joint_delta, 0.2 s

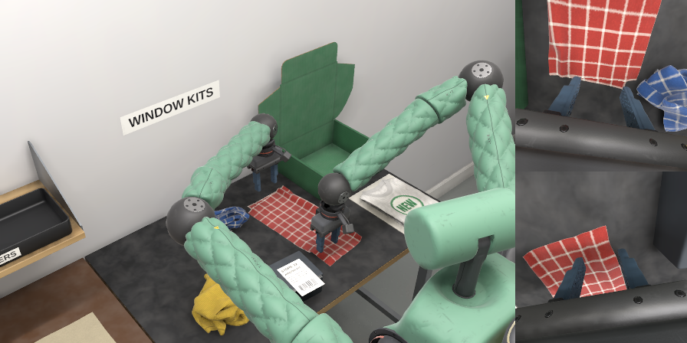R joints -52 140 53 135 100 -64 82, 548 -132 61, 5 0 -100, -1 100 0, 49. L joints 100 7 -99 72 104 -87 64, 861 -157 86, -5 0 -100, -2 100 0, 58. Torso joints 491. Base. Camera -289 776 1223, 63 -50 -59, -62 -78 -2

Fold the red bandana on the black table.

R504496500501499497483503 L501508501515495503488500 B500500500
